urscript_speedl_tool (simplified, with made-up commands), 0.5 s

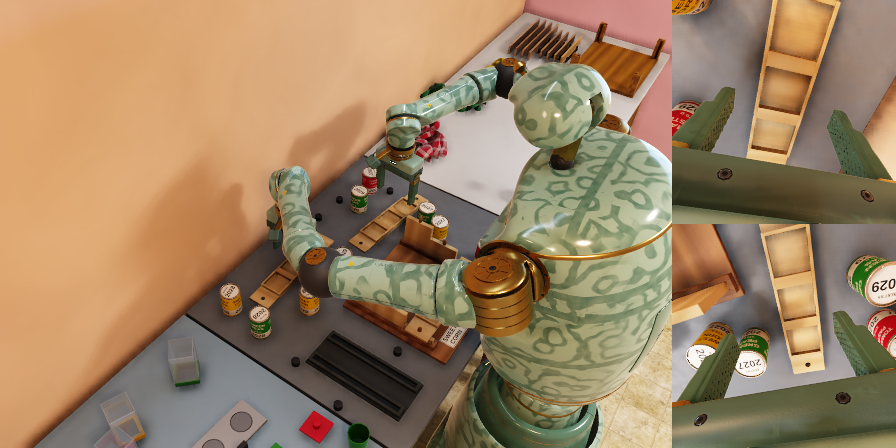R 167 1018 1171, 0 100 0, -76 0 65, 85. L -86 1077 1014, 0 100 0, -82 0 57, 85. Base. Camera 1142, 1 70 72, 100 -2 0

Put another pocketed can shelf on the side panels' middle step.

right: speedl(in_tool([-0.018, 0.025, 0.107, 0.00, 0.02, 0.05]), a=5)
right: rq_move(59)
left: speedl(in_tool([0.000, 0.000, 0.001, 0.00, 0.00, 0.00]), a=5)
left: rq_move(59)
set_base([0.000, 0.000, 0.000])
